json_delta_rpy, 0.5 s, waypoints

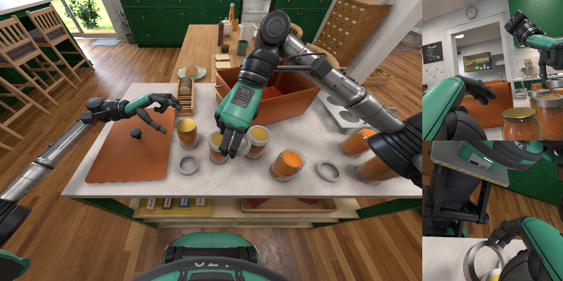R 364 -65 135, -1 0 -100, -84 54 1, 63, tips 15 6 124, 24 85 125, 6 84 125, -10 42 56, -22 42 51. L 487 134 97, -24 -82 -52, -42 57 -70, 81, tips 15 1 125, 24 -95 126, 7 -95 126, -10 -40 66, -21 -39 60. Base. Head 0 43. Camera 150 0 416, 61 0 -79, 0 -100 0

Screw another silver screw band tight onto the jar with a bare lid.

{"right": {"position": {"x": 76.2, "y": 112.7, "z": -2.4}, "rotation": {"roll": 0.2, "pitch": 0.0, "yaw": 25.8}, "grip": 0.50, "thumb": {"thumb_x": 0.8, "thumb_y": 14.5, "thumb_z": -0.3}, "index": {"index_x": -0.6, "index_y": -7.0, "index_z": -0.5}, "middle": {"middle_x": 0.0, "middle_y": -6.9, "middle_z": -1.0}, "ring": {"ring_x": -0.2, "ring_y": 0.1, "ring_z": -0.3}, "little": {"little_x": 0.6, "little_y": -0.8, "little_z": -0.4}}, "left": {"position": {"x": 14.8, "y": -2.7, "z": -18.0}, "rotation": {"roll": 9.8, "pitch": 29.2, "yaw": 4.0}, "grip": 0.87, "thumb": {"thumb_x": 0.2, "thumb_y": 1.0, "thumb_z": -0.1}, "index": {"index_x": 0.0, "index_y": -1.6, "index_z": -0.5}, "middle": {"middle_x": 0.0, "middle_y": -0.8, "middle_z": -0.1}, "ring": {"ring_x": 0.0, "ring_y": -0.1, "ring_z": -0.4}, "little": {"little_x": 0.2, "little_y": 0.1, "little_z": 0.0}}}
